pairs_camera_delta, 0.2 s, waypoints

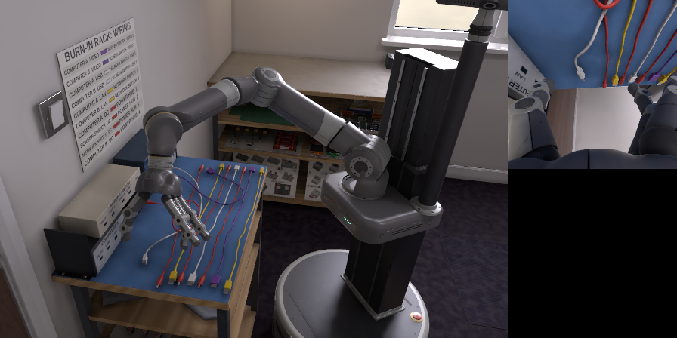R -248 172 1022, -8 100 4, 97 8 -22, 134, tips 0 -80 177, 30 125 157, 0 77 178, -30 121 160. Base. Camera 756, 3 -85 -52

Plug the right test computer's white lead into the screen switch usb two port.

position x=-3 y=+1 z=+1 rotation rx=-1.4 ry=-1.3 rz=+0.0 grip=-17 thumb thumb_x=+0 thumb_y=+7 thumb_z=+0 index index_x=+0 index_y=+0 index_z=+0 middle middle_x=+0 middle_y=-11 middle_z=+0 ring ring_x=+0 ring_y=+3 ring_z=-3 | base forward=+0 left=+0 turn_left=+0.0
